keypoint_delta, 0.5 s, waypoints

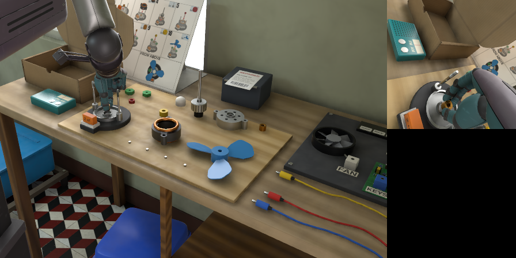R -213 528 1000, 0 100 2, -12 -2 99, 8, tips 15 32 124, 24 56 126, 6 55 125, -11 43 56, -22 42 51. Base. Camera 583, 2 51 86, 100 -3 0

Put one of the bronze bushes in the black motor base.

R501503497497499514499499497t501512497i498493498m500494497r501499500l501500500 B500500500
